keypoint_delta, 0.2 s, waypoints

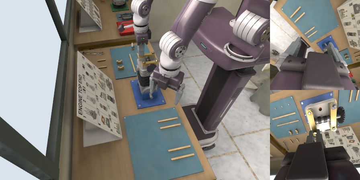R 18 515 710, 0 100 0, 16 0 -99, 12. L 104 505 419, 0 100 0, -83 0 56, 94. Base. Camera 787, -2 75 66, 100 2 0

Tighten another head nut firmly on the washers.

R500499500504501496497501504 L500500501500500500499499499 B501501500
